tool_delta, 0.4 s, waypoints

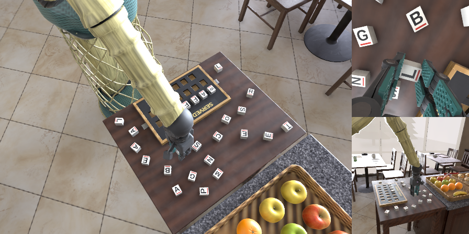R -20 839 301, 1 100 0, -68 1 74, 29. Base. Camera 1768, -4 89 46, 100 4 0

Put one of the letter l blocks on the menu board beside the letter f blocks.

R441572474500500508491 B500500500
